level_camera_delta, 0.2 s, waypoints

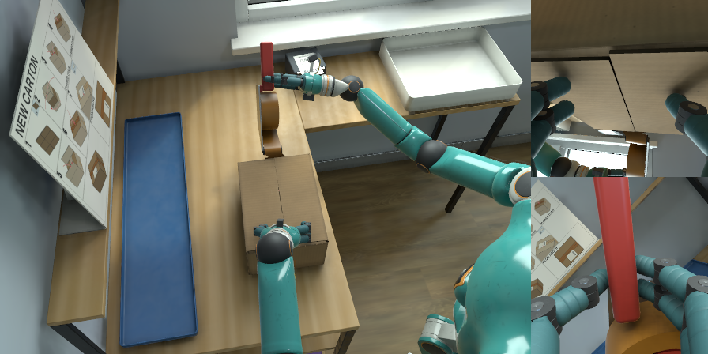R -8 865 957, -99 -14 3, -8 68 73, 16, tips 0 -15 145, 12 17 147, -12 19 146. L 28 991 555, 11 76 64, -99 7 9, 80, tips 0 49 146, 12 -49 146, -12 -48 147. Base. Camera 1144, -2 81 58, 100 2 0

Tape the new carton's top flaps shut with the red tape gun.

R501476482517499502485t500522489i500478490m500476490 L500519498497500500505t500504500i500497501m500500500 B500500500
